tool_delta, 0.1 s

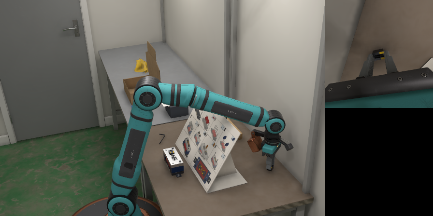R 422 1079 1476, 0 100 0, -57 0 -82, 27. Base. Camera 1108, -3 46 89, 100 6 0

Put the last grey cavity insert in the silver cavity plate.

R499501462500500512473 B500500500
